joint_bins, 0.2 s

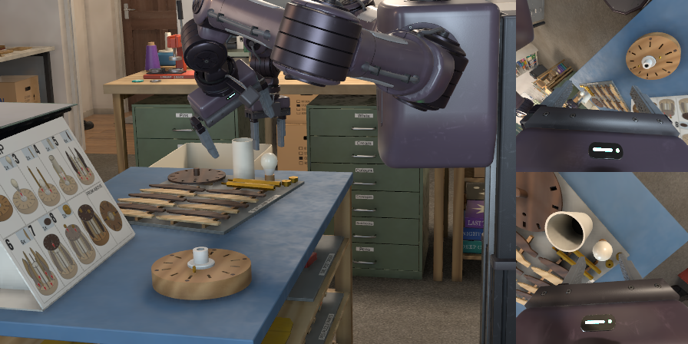R joints 114 73 -132 50 -79 18 -56, 409 -673 112, 0 0 -100, -84 -55 -1, 62. L joints 116 61 -98 124 -57 41 117, 375 71 294, -16 -62 -77, 76 41 -49, 110. Torso joints 770. Base. Camera 171 1512 574, 12 -96 -24, -99 -11 -4

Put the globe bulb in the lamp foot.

123 125 127 120 128 133 130 144 128 128 128 128 128 128 128 255 128 128 128 128
